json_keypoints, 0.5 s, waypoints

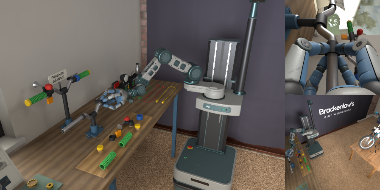R 608 -562 950, 88 -47 0, -34 -62 71, 23, tips 0 -21 156, 21 0 156, 0 21 156, -21 0 156. Base. Camera 1632 195 1570, -82 -40 -42, -43 90 -2
{"arm": {"points": [502.1, -505.0, 949.9, 614.9, -548.8, 935.1, 600.5, -575.3, 965.7], "thumb": [0.0, -21.4, 156.2], "index": [20.8, 0.0, 156.1], "middle": [0.0, 20.6, 156.1], "ring": [-21.3, 0.0, 156.5]}, "base": [0.0, 0.0, 0.000]}

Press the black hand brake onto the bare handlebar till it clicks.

{"arm": {"points": [494.0, -505.0, 949.7, 603.9, -554.4, 940.3, 594.4, -571.5, 960.1], "thumb": [0.0, -8.4, 150.2], "index": [0.8, 0.0, 145.1], "middle": [0.0, -0.4, 145.2], "ring": [-0.2, 0.0, 145.6]}, "base": [-0.5, 0.0, -0.002]}
